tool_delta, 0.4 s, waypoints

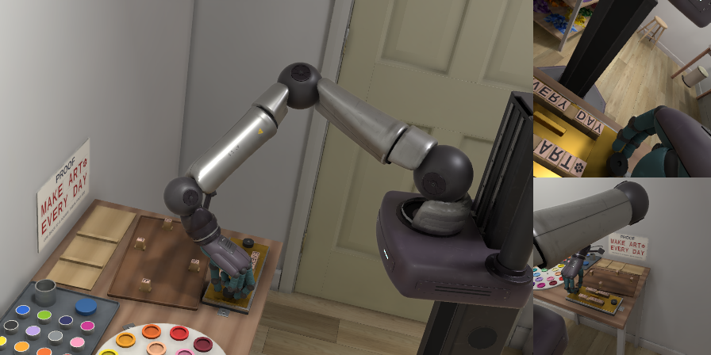R 59 968 1172, 0 100 0, 97 0 -23, 29, tips 15 25 125, 24 69 125, 7 69 125, -10 40 65, -21 40 58. Base. Camera 1005, 7 51 86, 99 -14 0

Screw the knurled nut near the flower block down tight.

R497501496500501382499t500500500i500500500m499500500r500500501l500500500 B500500500
